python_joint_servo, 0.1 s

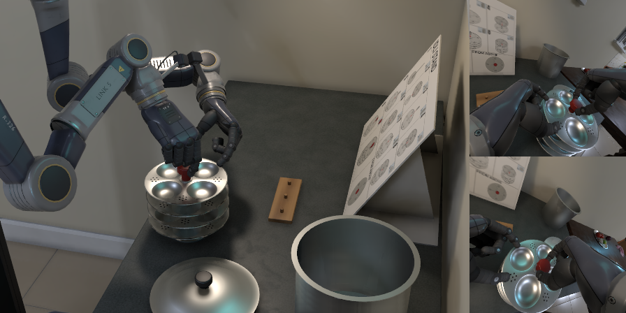R joints -20 30 -50 88 -15 -113 93, 392 47 152, 0 0 -100, 84 -54 0, 13, tips 22 27 124, 15 65 125, 7 45 63, -10 43 56, -22 42 51. L joints 11 6 14 80 65 -90 -23, 419 122 130, -27 -83 -49, -95 31 0, 35, tips 16 -12 125, 15 -80 125, 7 -44 74, -10 -40 66, -21 -39 60. Torso joints 679. Base. Camera 719 -976 884, -18 81 -55, 98 20 -3
right.servo_j([-0.353, 0.522, -0.873, 1.544, -0.268, -1.979, 1.615])
right.gripper.move(0.013)
right.move_thumb(0.022, 0.027, 0.124)
right.move_index(0.015, 0.065, 0.125)
right.move_middle(0.007, 0.045, 0.063)
right.move_ring(-0.010, 0.043, 0.056)
right.move_little(-0.022, 0.042, 0.051)
left.servo_j([0.192, 0.111, 0.244, 1.399, 1.140, -1.575, -0.404])
left.gripper.move(0.035)
left.move_thumb(0.016, -0.012, 0.125)
left.move_index(0.015, -0.080, 0.125)
left.move_middle(0.007, -0.044, 0.074)
left.move_ring(-0.010, -0.040, 0.066)
left.move_little(-0.021, -0.039, 0.060)
torso.move(0.679)
base.move(0.000, 0.000, 0.000)

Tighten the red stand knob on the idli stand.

right.servo_j([-0.353, 0.523, -0.873, 1.542, -0.269, -1.979, 1.615])
right.gripper.move(0.000)
right.move_thumb(0.023, 0.027, 0.124)
right.move_index(0.015, 0.064, 0.125)
right.move_middle(0.007, 0.045, 0.062)
right.move_little(-0.021, 0.042, 0.051)
left.servo_j([0.192, 0.108, 0.245, 1.395, 1.139, -1.571, -0.415])
left.gripper.move(0.038)
left.move_thumb(0.008, -0.009, 0.124)
left.move_index(0.015, -0.081, 0.125)
